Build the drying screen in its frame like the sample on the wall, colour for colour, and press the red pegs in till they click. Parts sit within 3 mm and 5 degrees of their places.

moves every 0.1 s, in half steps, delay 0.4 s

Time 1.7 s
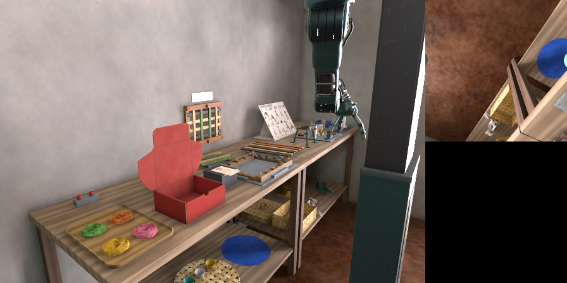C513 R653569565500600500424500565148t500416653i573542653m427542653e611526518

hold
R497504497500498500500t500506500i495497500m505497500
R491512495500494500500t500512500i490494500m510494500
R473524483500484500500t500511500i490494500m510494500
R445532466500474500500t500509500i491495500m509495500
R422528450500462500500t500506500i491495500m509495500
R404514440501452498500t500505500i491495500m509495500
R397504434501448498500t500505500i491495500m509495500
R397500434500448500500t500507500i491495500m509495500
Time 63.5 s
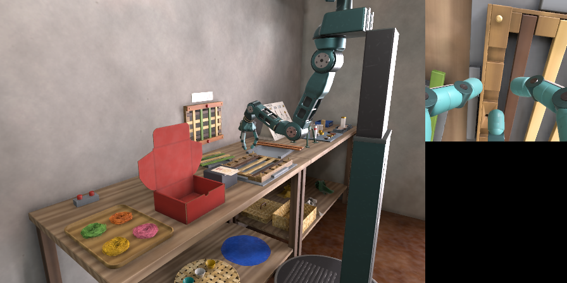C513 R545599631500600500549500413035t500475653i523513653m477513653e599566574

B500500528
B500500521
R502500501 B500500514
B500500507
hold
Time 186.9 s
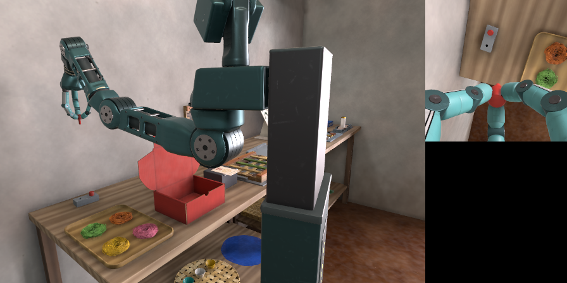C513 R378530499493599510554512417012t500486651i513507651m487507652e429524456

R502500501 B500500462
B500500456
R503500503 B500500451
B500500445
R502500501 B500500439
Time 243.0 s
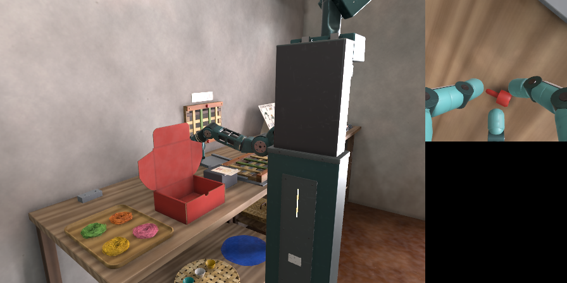C513 R470609595473593524567536435031t500476652i521512652m479512653e554572537

R512476546476576532500
R514484537473576533500
R515492525473576533500
R520500514471576533500
R522506505471574533500
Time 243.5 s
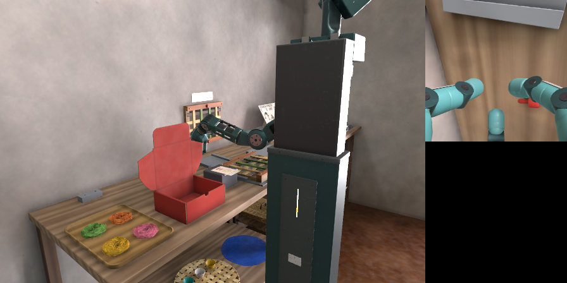C513 R473599607467591526513532406032t500476652i521512652m479512653e550565542

R522512495468572533500
R520516485467572535500
R515520479467572535500
R507520475464570535500
R500516472463570537500
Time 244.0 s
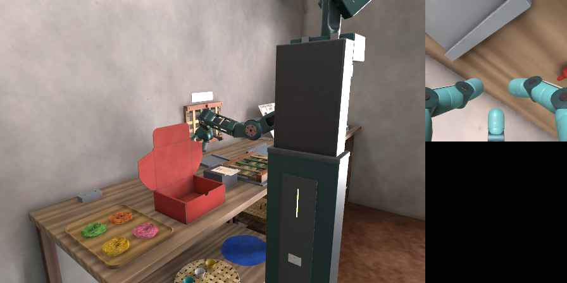C513 R478598613458586530438496422032t500476652i521512652m479512653e546556547

R493512471463568537500
R486510470460566537500
R480506471458566538500
R477506468457566537500
R477510465457564537500
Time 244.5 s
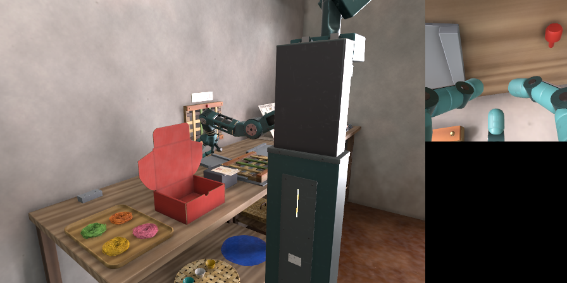C513 R480602608451581532413457476032t500476652i521512652m479512653e547556548

R481514464456564539500
R486522463454562540500
R489524466454560540500
R492522468454558540500
R495516475458550536500
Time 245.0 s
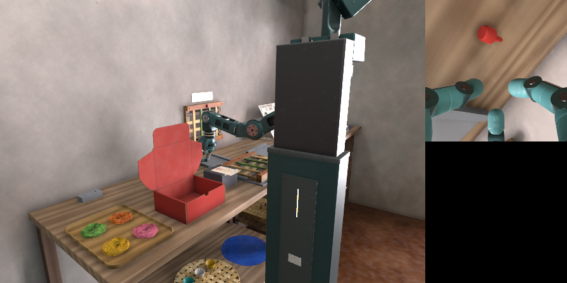C513 R475604599444576534440435546032t500476652i521512652m479512653e549558549

R494510482466540529500
R495504491478524518500
R498502496490512510500
hold
hold
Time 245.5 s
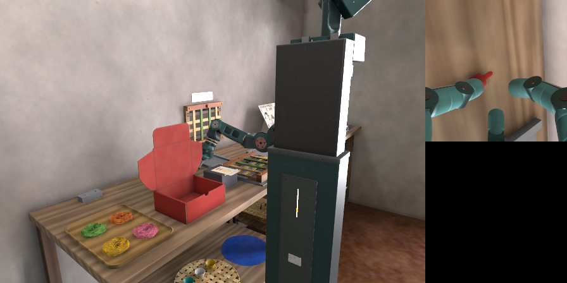C513 R472610590438570536499453588032t500476652i521512652m479512653e558571545

hold
R499506502
R497512503
R496518505
R496522505
